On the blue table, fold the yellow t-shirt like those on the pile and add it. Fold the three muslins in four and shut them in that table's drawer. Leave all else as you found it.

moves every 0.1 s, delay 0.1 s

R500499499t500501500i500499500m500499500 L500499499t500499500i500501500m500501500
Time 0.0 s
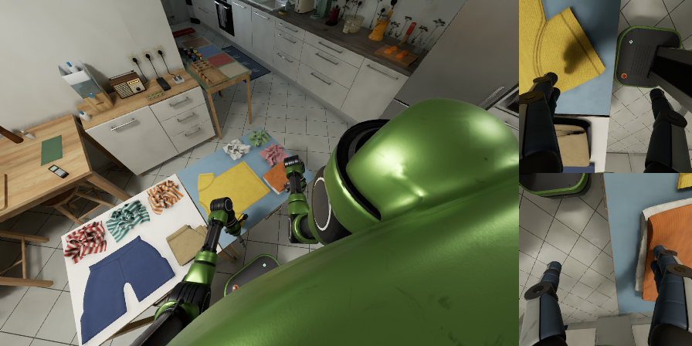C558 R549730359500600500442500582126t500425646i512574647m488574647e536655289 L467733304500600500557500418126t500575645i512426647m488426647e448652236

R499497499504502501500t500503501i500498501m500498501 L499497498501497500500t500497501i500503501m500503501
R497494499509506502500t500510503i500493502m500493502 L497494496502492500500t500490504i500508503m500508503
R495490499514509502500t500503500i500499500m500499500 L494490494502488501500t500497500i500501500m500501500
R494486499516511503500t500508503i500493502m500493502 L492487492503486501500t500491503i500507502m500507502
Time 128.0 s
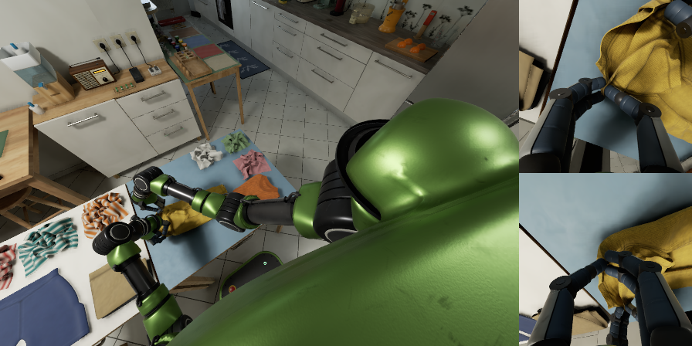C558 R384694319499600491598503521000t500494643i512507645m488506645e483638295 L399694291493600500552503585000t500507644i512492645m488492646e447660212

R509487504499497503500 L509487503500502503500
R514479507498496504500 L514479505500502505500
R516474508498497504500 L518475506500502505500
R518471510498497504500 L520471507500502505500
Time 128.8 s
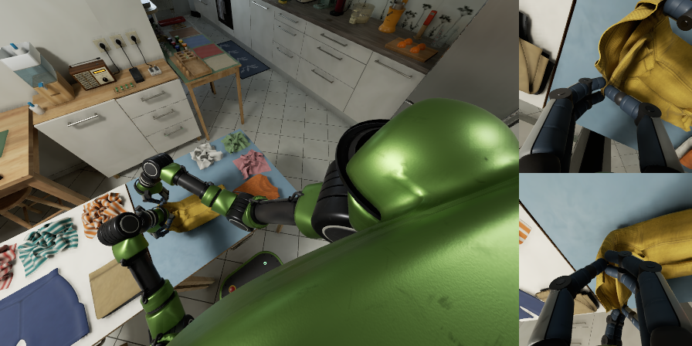C558 R392680324491599488595512527000t500494643i512507645m488506645e490642297 L407680295484599501555509583000t500507644i512492645m488492646e447660212

R523481512498496505500 L524481510500503506500
R524484513497496505500 L525484510499503506500
R525485513497496505500 L526485511499503506500
R527488514498496505500 L527487512499503506500
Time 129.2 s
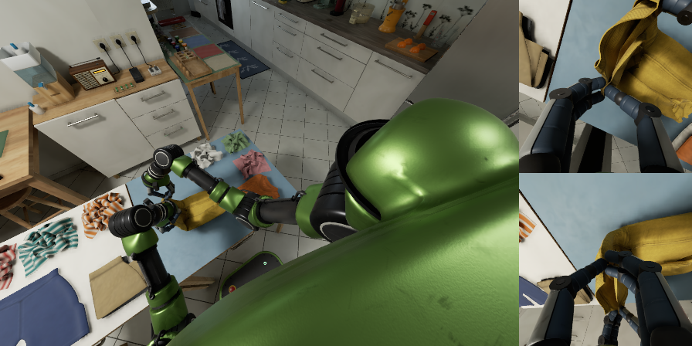C558 R400674328486598485593519531000t500494643i512507645m488506645e495645298 L415674298477597501557513581000t500507644i512492645m488492646e447660214

R527489514498496505500 L527488513499503506500
R527491514498496506500 L528491513499503506500
R528494514498495506500 L528494513499503506500
R528497515498495506500 L529498513498503505500
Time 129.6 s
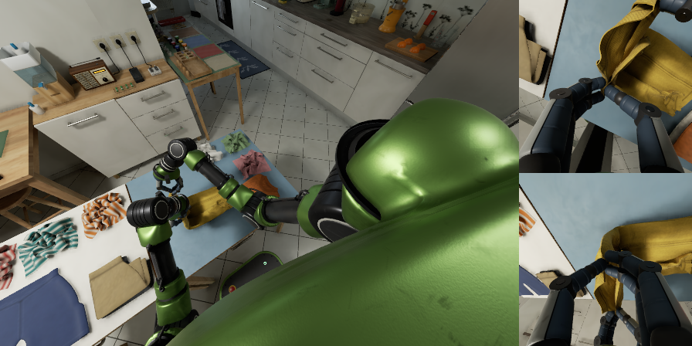C558 R408671332480596482590525535000t500494643i512507645m488506645e501647300 L423670302470595500559518579000t500507644i512492645m488492646e447660216

R529501515498496506500 L530501514498503505500
R530504515498496506500 L531504514497504505500
R531508515498496506500 L531507515497504505500
R531510515498496506500 L531510515497504505500
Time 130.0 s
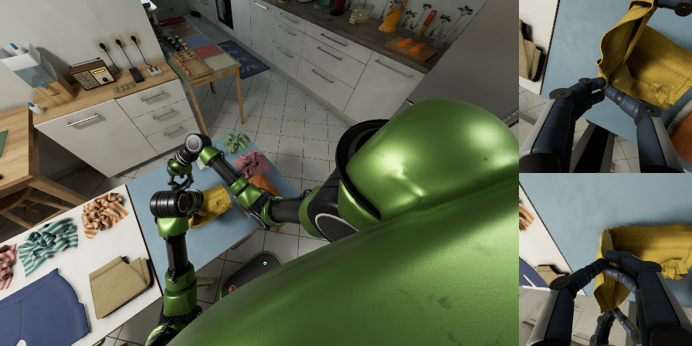C558 R417671337474594479586532539000t500494643i512507645m488506645e507650300 L433671307464593499560524576000t500507644i512492645m488492646e448659220

R530512515498496506500 L530512515497504505500m500505498
R528513514498496506500 L529513513496504505500
R526514513498496505500 L527514512496504505500
R524516511498496505500 L525515511497504504500
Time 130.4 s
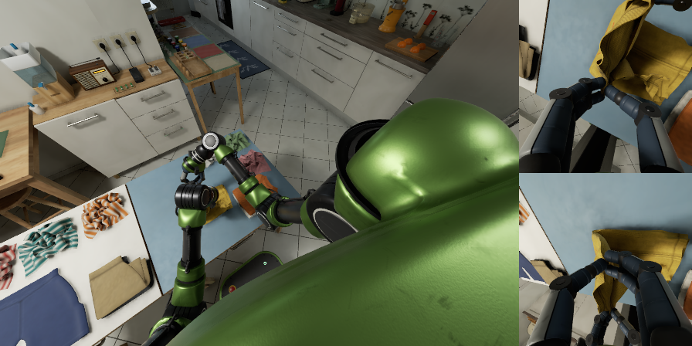C558 R427675342469592475582539542000t500494643i512507645m488506645e513652300 L442675312459591497562531572000t500507644i512492645m488492646e449659224

R522518510499497504500 L522518510497503503500
R521520509499497504500 L521520509497503503500
R520523509499497504500 L520523509497502503500
R520525508499497504500 L520525508497502503500
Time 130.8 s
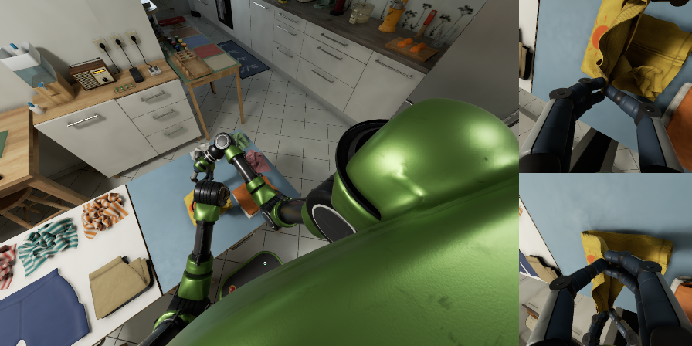C558 R434681346465589472578544544000t500494643i512507645m488505645e518653300 L450681315455589495563536569000t500507644i512492645m488492646e451658227

R518526508500497504500 L518526508497502503500
R517525507500498504500 L517525507497502503500
R515523506500498504500 L515524506497503503500
R512520505500498504500 L512520505497503503500
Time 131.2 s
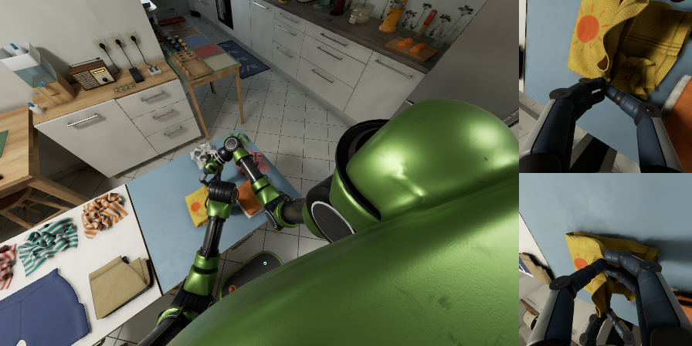C558 R440690349462587471574548546000t500494643i512507645m488505645e521654300 L455689318451587492563541566000t500507644i512492645m488492646e453657230

R510516503500497503500 L510516503497503502500
R506510502500498502500 L506509502
hold
hold
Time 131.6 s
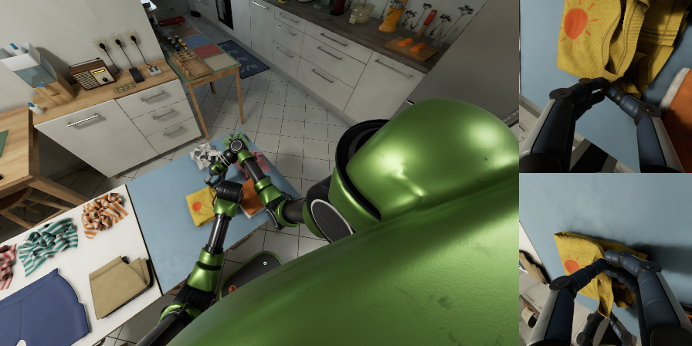C558 R443695350459586469571551548000t500494643i512507645m488505645e522654301 L458695320449585491564545563000t500507644i512492645m488492646e454657232

R500499499500500500500 L500500499500500500500
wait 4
R499500498 L499499498
hold
L499500498
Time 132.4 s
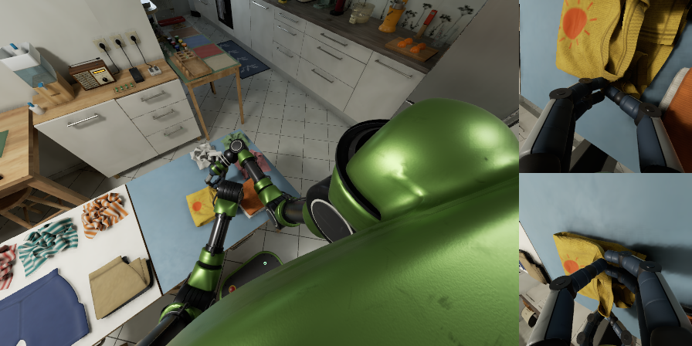C558 R443695350459586469571551548000t500494643i512507645m488505645e522654301 L458695320449585491564545562000t500507644i512492645m488492646e454657232

hold
hold
hold
R501500500t500509496i500493497m500493497 L501500500t500490495i500509496m500510496
R502501501t500517491i500487494m500487494 L503500500t500482490i500515493m500516492
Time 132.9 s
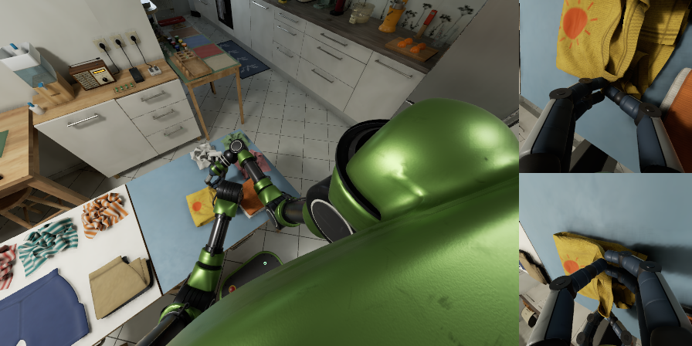C558 R443695350459586469571551548000t500494643i512507645m488505645e522654301 L458695320449585491564545562000t500507644i512492645m488492646e454657232

R504501502t500518490i500485493m500486493 L504500501t500481488i500516492m500517491
R505502503m500486493 L505501501t500481489
R506502503t500517490i500484493 L506501502
R506502502 L506501502m500516492
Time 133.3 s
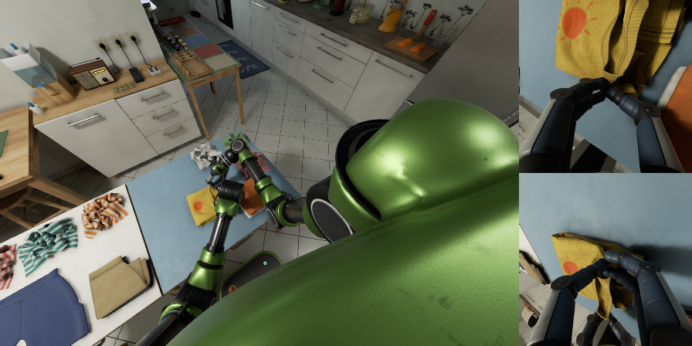C558 R444696351459586469571551548000t500496642i512507645m488502643e522654301 L459695320449585491564545562000t500506643i512493645m488494645e455657233

R505500501t500511494i500489495m500494497 L505500501t500487493i500511495m500512495
R504500501t500499500i500499499m500504501 L503500501t500499499i500501499m500501499
R503499501t500491503i500505501m500510503 L503499500t500507502i500494501m500494501
R502499501t500489503i500507502m500511503 L502499500t500510503i500492502m500492502
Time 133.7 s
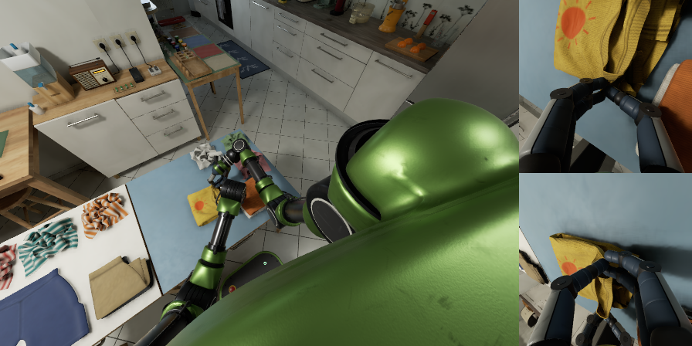C558 R445697352459586469571551548000t500495642i512508645m488504644e522654302 L461696321448585491564545562000t500507643i512493645m488493645e455656233

R502499500t500487503i500509502m500510502 L503498500t500512503i500490502m500490501
R502499500t500493501i500506501 L503498501t500507501i500494501m500494501
R503499501t500495500i500505500m500506500 L503498501t500504500i500495500m500495500
R504498501t500497500i500504500m500505500 L504498501t500503500i500497500m500497500
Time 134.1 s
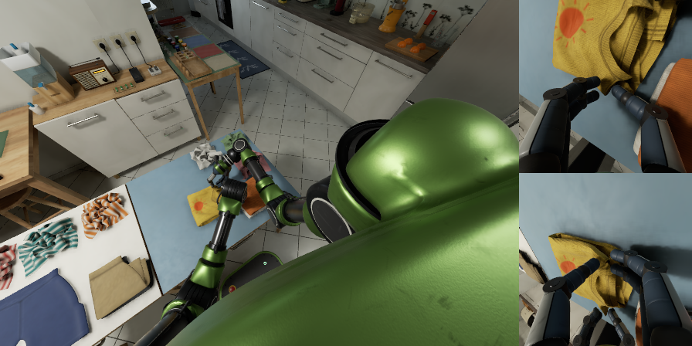C558 R446696352459586469571551548016t500483645i512516647m488515646e523654302 L462695322449585491564545562017t500518646i512484647m488484647e456656234

R506498503 L506498502t500502500
R507497504t500498500i500503500m500503500 L508497503t500502500i500497500m500498500
R510496505t500498500 L511497505i500498500
R511495506t500498500i500502500m500502500 L513496506t500502500i500498500m500498500
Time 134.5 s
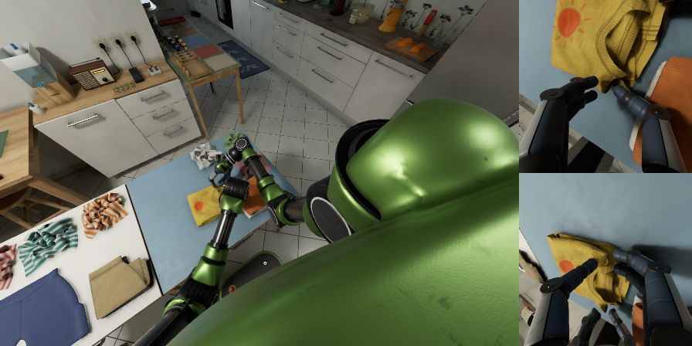C558 R448696354459586469571551548022t500480645i512520647m488519646e523654302 L464695323448585491564545562022t500520646i512481647m488481647e456656235

R512493506 L512494505m500498500
R511492506t500498500i500502500m500502500 L510493504t500502500i500498500m500498500
R509490505501502497500i500501500 L506491500502498498500
R506487503502504494500t500498500i500502500m500502500 L502488498504497495500t500502500i500498500m500498500
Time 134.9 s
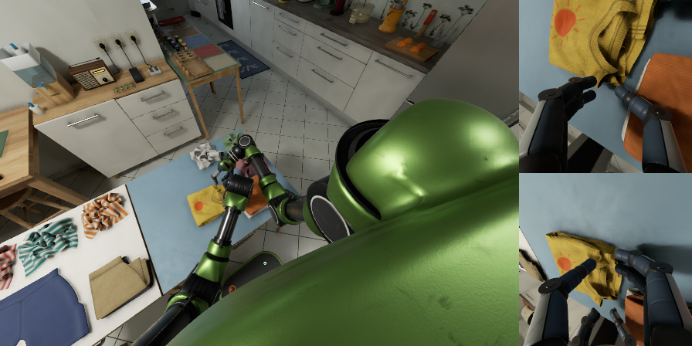C558 R452694356459586469571551548026t500478645i512521647m488521646e524653303 L468693325449585491564545562026t500522646i512479647m488479647e458655238

R503483503503506492500i500501500 L499484495506496493500
R501479502504507491500t500498500i500502500m500502500 L497481494506495492500i500498500m500498500
R501477503504507491500t500499500i500501500m500501500 L495478493507495492500t500501500i500499500
R501476503504507491500t500499500i500501500m500501500 L495477493507495492500t500502500i500498500
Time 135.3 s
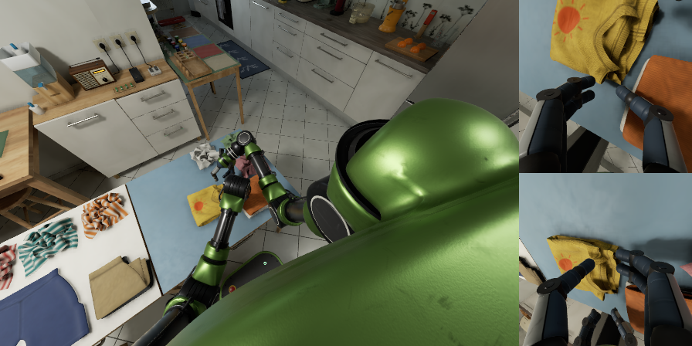C558 R453689358465590475579543544030t500476645i512523647m488523646e524654302 L468688324456589494564536568030t500524646i512477647m488477647e457655236

R501476504504507491500t500499500i500501500m500501500 L494477492507495493500t500501500i500499500m500499500
R500477503504507490500t500498500i500502500m500502500 L493478492506495493500t500502500i500498500m500498500
R500480502504506490500 L492481492506495492500i500499500
R500484501503506491500t500498500i500502500m500502500 L490485492506495492500t500502500i500498500m500498500
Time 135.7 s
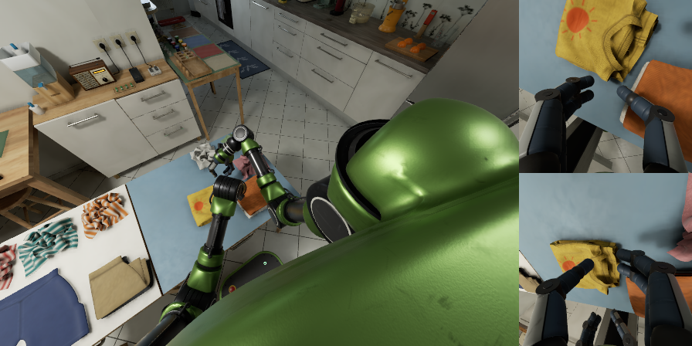C558 R454681359473595481586532539033t500474646i512524647m488524646e523654302 L466681322464593498562525574033t500526646i512476647m488476647e455657233

R502489500503507492500t500499500 L488489491504496493500
R503492499503508494500t500498500i500502500m500502500 L485492491502497494500i500498500m500498500
R505494496502508495500t500499500 L480494490501497494500t500501500
R506494494502508495500t500498500i500502500m500502500 L474495489501497494500t500502500i500498500m500498500
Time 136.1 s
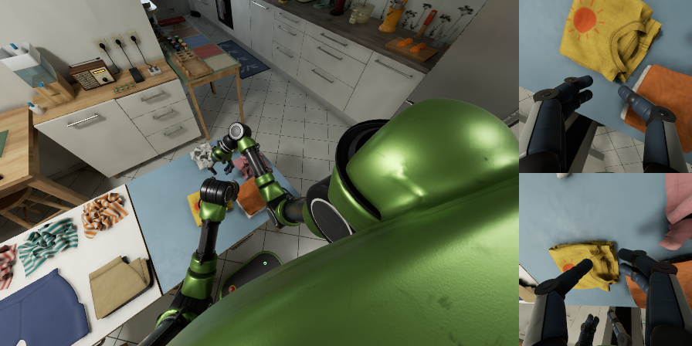C558 R455678360481597486591523533037t500472646i512526647m488526647e522654302 L462678319472596501561517578036t500527646i512474647m488474647e452658229

R507495492502509495500t500499500 L468496487500498494500
R508496491502509495500t500498500m500502500 L463496486500498494500
R510496489503509496500t500499500i500501500m500501500 L459496485500498494500i500499500m500499500
R510496488503508496500t500498500i500502500m500502500 L455496485500498494500t500502500i500498500m500498500
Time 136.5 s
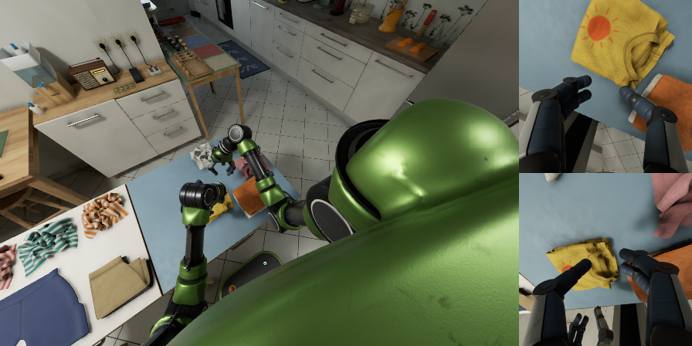C558 R457677358485598490595517524040t500471646i512528647m488528647e523655298 L452676316479598501560512579040t500529646i512472647m488472647e449658225

R511496487502508496500t500499500m500501500 L453497484500498494500
R511496487502508495500t500498500i500502500m500502500 L452497484500497494500i500498500m500498500
R511497486502508495500 L453498484500497495500
R511497486502508495500t500498500i500502500m500502500 L453497484500497495500t500502500i500498500m500498500
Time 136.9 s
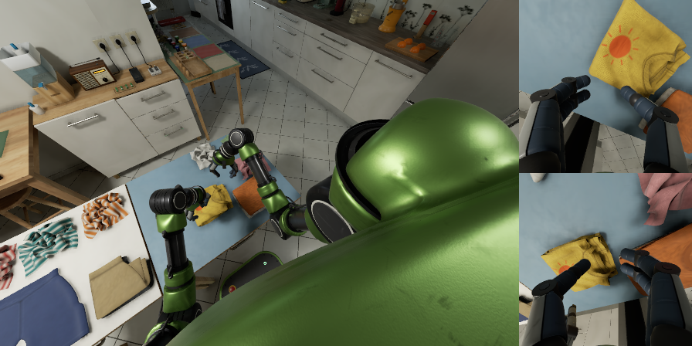C558 R461675354489599494598512516044t500469646i512530647m488530647e526657293 L437675311486599500558508581043t500531646i512470647m488470647e447659221

R510498486502508495500 L455497485500498495500
R510498487502509495500t500498500i500502500m500502500 L457498486500498494500t500502500i500498500m500498500
R509498488502509495500 L461498488500498494500
R508498490503509496500t500498500i500502500m500502500 L465498489500498494500t500502500i500498500m500498500
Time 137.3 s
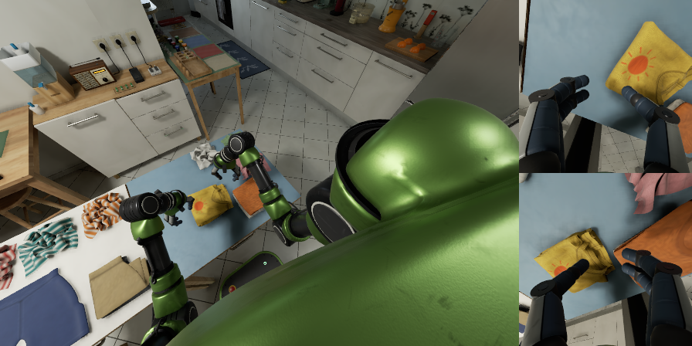C558 R464675350494600497600506506047t500467646i512531647m488531647e528658289 L422675306493600500556504582047t500532646i512469647m488469647e444659221

R506498492503508496500 L471498490500497495500
R505499493502507496500 L477499492500497495500
R503499495501505497500 L486499495
L493499497
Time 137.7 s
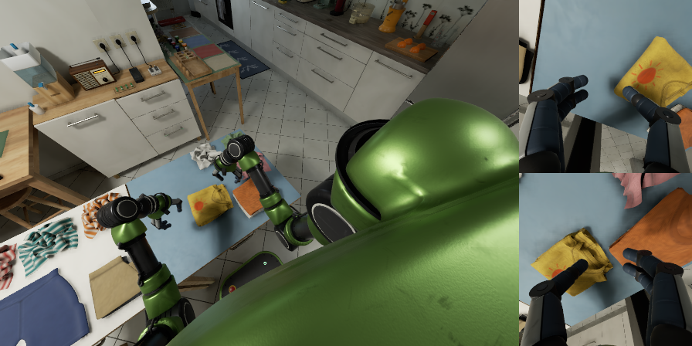C558 R466675348498600500600502497050t500466646i512533647m488533647e530659285 L413675304499600500554500584050t500534646i512467647m488467647e442659222

hold
R501499499
hold
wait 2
R495501493502499499500t500501500i500499500m500499500 L500501505500503499500t500498500i500501500m500501500
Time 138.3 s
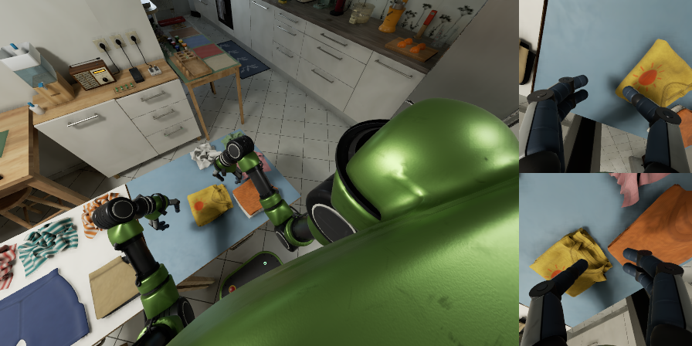C558 R467675347499600500600501496050t500466646i512533647m488533647e530659285 L411674303500600500554500584050t500534646i512467647m488467647e441659222

R489502486503498498500m500499500 L500503511501507498500t500499500
R482504478504497497500t500504499i500496499m500497499 L499504518501509497500t500495499i500504499m500504499
R477504472504496497500t500503500i500497500m500497500 L498506523501510497500t500497500i500503500m500503500
R472505467504496497500t500505499i500496499m500496499 L498506527501510498500t500495499i500504499m500504499
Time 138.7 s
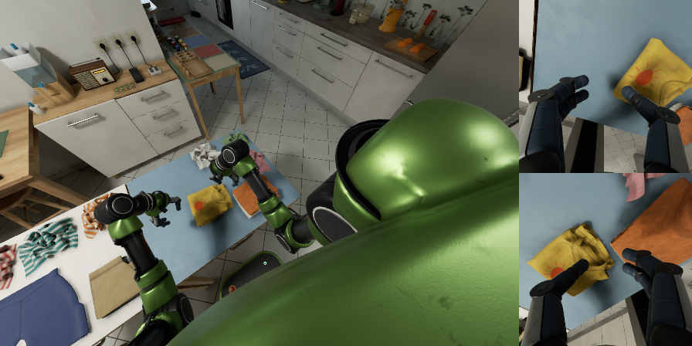C558 R463676343502600503600498498046t500468645i512531647m488531646e530659283 L411676307502600500560498580045t500531645i512469646m488469647e439658225

R469505464504495498500t500502500i500498500m500498500 L498508530501510498500t500499500i500502500m500502500
R467506461504496498500t500504500i500496500m500497500 L498508532501510498500t500496499i500503499m500503499
R466507459504496498500t500501501i500499501m500499501 L498509534501510497500t500499500i500502500m500502500
R465508458504496498500t500503500i500497500m500498500 L498509533501510497500t500496499i500503500m500503500
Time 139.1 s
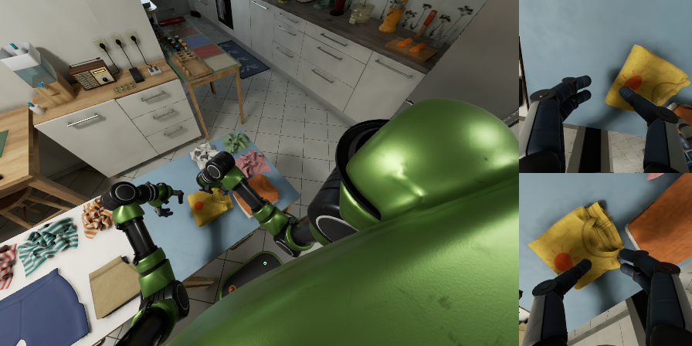C558 R452678332505600508600495503039t500472645i512527646m488528646e529659280 L411678317505600500568496573038t500528645i512472646m488472646e435656233

R465508459504496498500t500501500i500499500m500498500 L498510532501510497500t500499501i500502501
R466509460504496498500 L499510529501510498500t500497500i500502500m500502500
R468509462504496498500i500499500m500498500 L500510525501510498500t500492498i500506499m500506499
R470510466504495498500t500503500i500497500 L502511520502510498500t500498500i500502500m500501500
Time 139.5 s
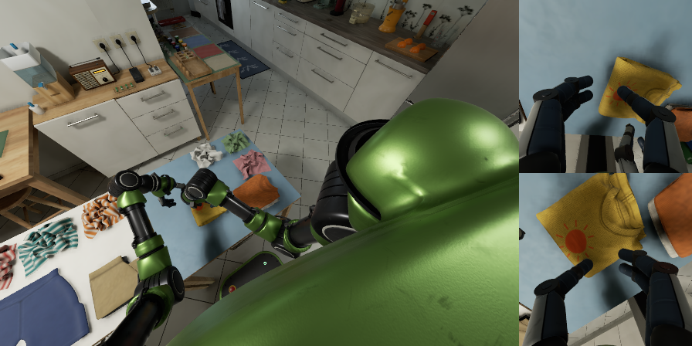C558 R441681318508599513599492507036t500473645i512526647m488526646e527659279 L410682328508600500576494564033t500525645i512475646m488475646e431652242

R474510470504495498500t500502500i500498500m500498500 L503511514502509498500t500495499i500504499m500504499
R478511475504496498500t500504499i500497499m500497500 L504512509501508498500t500504502i500499501m500499501
R483512481504496497500t500501500i500499500m500498500 L504513505501506498500t500503501
R487515488503496497500t500502500i500497500 L505514502501506498500
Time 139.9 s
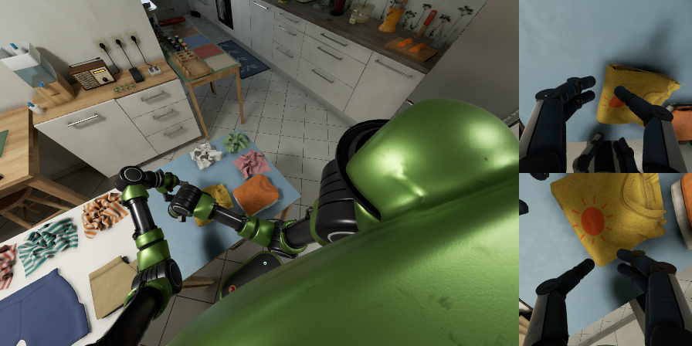C558 R432684309510598518599488511031t500476645i512524646m488524646e522658278 L411686333511599500582491556028t500522645i512477646m488477646e429650247

R490518493502497497500t500499500i500501500 L505515501501505498500t500501500m500501500
R492520497501497497500t500499500i500500501 L505516500501505498500i500501500m500501500
R494521499501497497500i500501500 L504516500501505498500
R497521500501498498500 L503516500
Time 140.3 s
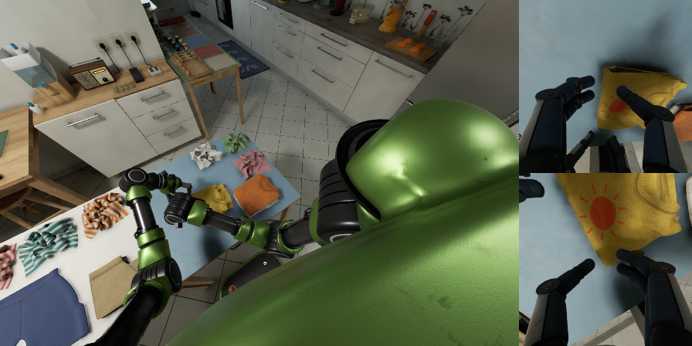C558 R429690307513597521598484515031t500476645i512523647m488523646e520658277 L412691334513599501585488551030t500524645i512477647m488477647e429649248

R500520500 L503516501
R502519500 L503516501
R503517500 L503515500
R502514500 L503513500
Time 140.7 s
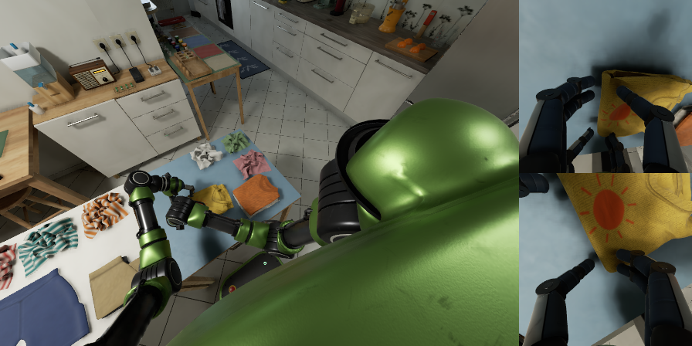C558 R428697307514597522597482516031t500476645i512523646m488523646e520658277 L413697334514599501586487549030t500524645i512477647m488477647e429649248

R502511500 L502511500
hold
R501503500
R501501500
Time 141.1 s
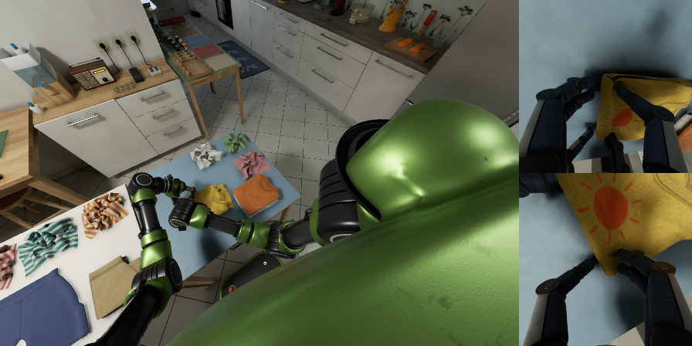C558 R428701307514597522597482516031t500476645i512523646m488523646e521658277 L413700334514599501586487549030t500524645i512477647m488477647e429649248

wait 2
Rm500500501
hold
L501500500
R502500499
L502499500
hold
R501499500
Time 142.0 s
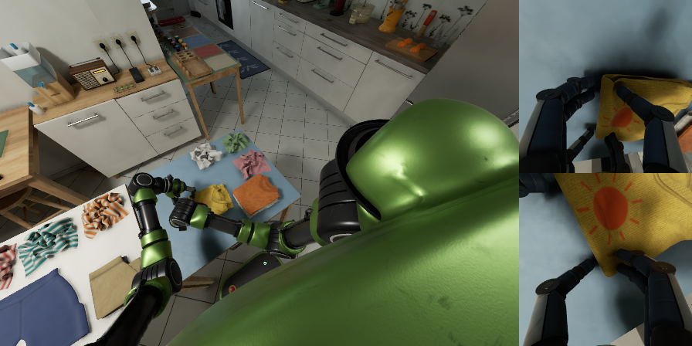C558 R429701307514597522597482516030t500476645i512523646m488523647e521658277 L414700334514599501586487549030t500524645i512477647m488477647e429649248

hold
hold
R501502499 L500502499
R501504499 L500504499
R501506499m500500499 L501506499
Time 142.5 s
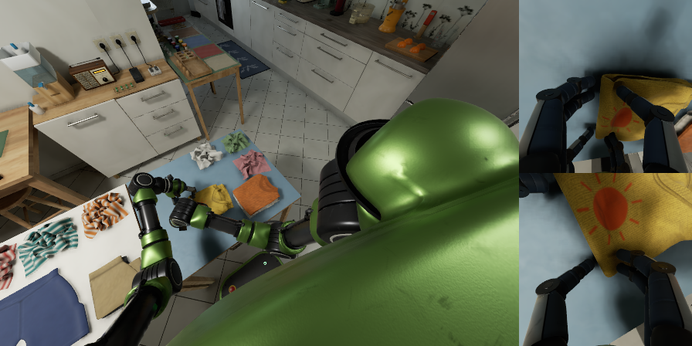C558 R429701307514597522597482516030t500476645i512523646m488523647e521658277 L414701334514599501586487549030t500524645i512477647m488477647e429649248

R501506500t500502500i500498500m500498499 L501506500
R503504500t500504499i500497499m500496499 L503505501t500496499i500503499m500503499
R505503500t500509497i500492498m500491498 L504503502t500497500i500504500m500503500
R506503500t500516494i500487496m500486496 L505502502t500496499i500504499m500503499
